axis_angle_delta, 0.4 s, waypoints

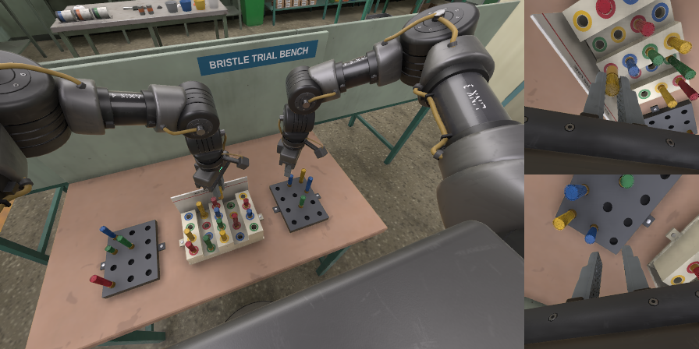R 507 -260 154, 0 0 -100, -75 67 0, 27. L 494 -21 172, -1 1 -100, -77 64 1, 15. Base. Camera 121 -26 689, 58 -21 -79, -34 -94 0

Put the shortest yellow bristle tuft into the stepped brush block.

right position: 2.5 -7.4 -2.7; rotation: -0.98 -0.18 -0.11 0.2
left position: 1.2 -7.2 -3.4; rotation: -0.46 -0.88 -0.14 0.4; gripper: 0.0
base: 0.0 0.0 0.0
